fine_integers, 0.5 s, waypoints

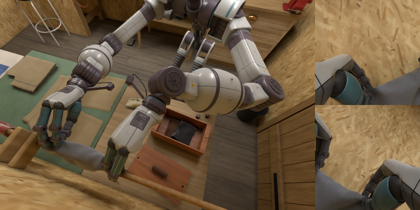R 1041 70 1271, 79 44 -42, 40 13 91, 1, tips 22 47 152, 30 67 154, 6 70 155. L 992 243 1275, 65 0 -76, -73 -24 -63, 4, tips 22 -49 152, 30 -71 154, 5 -76 155. Camera 974 356 1690, -40 -27 -88, -59 81 2
104052,6969,127086,12361,19230,12911,149,2183,4682,15205,2995,6716,15370,591,7027,15457,99248,24340,127507,-20478,16016,-7617,353,2204,-4922,15201,3006,-7069,15413,550,-7561,15488

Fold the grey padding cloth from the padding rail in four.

103755,6896,127216,12384,19247,12899,6,2203,4936,15130,2981,6545,15335,631,6793,15388,99044,24267,127696,-20516,16026,-7589,46,2146,-5101,15125,2982,-6833,15279,572,-7268,15349
